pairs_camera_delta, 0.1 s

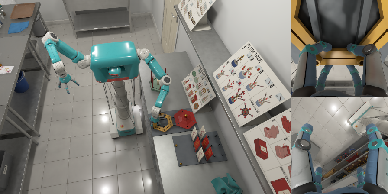R -615 -89 1507, 0 59 81, 98 -14 10, 126, tips 0 -73 123, 72 0 123, 0 72 123, -72 0 123. L 86 243 1750, -1 59 80, 82 47 -33, 47, tips 0 29 122, 30 0 122, 0 -31 122, -31 0 122. Base. Camera 2451, 0 -59 -81

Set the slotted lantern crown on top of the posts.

R: position x=+0 y=+0 z=+0 | L: position x=+0 y=-10 z=-13 grip=-15 thumb thumb_x=+0 thumb_y=-26 thumb_z=-13 index index_x=-36 index_y=+0 index_z=-20 middle middle_x=+0 middle_y=+39 middle_z=-22 ring ring_x=+38 ring_y=+0 ring_z=-21 | base forward=+0 left=+0 turn_left=+0.0
